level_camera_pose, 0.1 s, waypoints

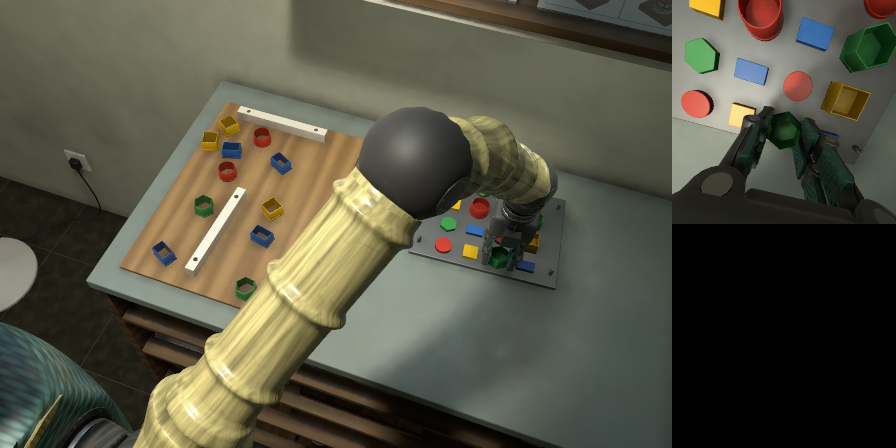R 340 1052 661, 1 100 1, 96 0 -29, 37. Base. Camera 1091, 1 82 57, 100 -1 0
R585763415501600501596500471037 B500500500

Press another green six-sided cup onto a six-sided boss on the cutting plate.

R585762415500600501596500471047
